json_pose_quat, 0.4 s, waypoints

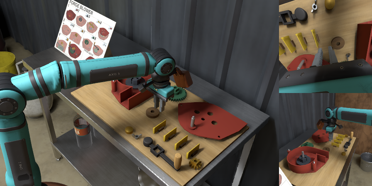R 634 -104 99, 0 0 -100, -18 98 0, 20. Base. Camera 47 -880 959, 42 66 -63, 84 -54 0
{"arm": {"position": [0.634, -0.104, 0.099], "rotation": [0.002, -0.091, 0.996, 0.001], "gripper": 0.020}, "base": [0.000, 0.000, 0.000]}

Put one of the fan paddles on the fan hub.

{"arm": {"position": [0.615, -0.206, 0.070], "rotation": [-0.001, -0.090, 0.996, -0.001], "gripper": 0.015}}
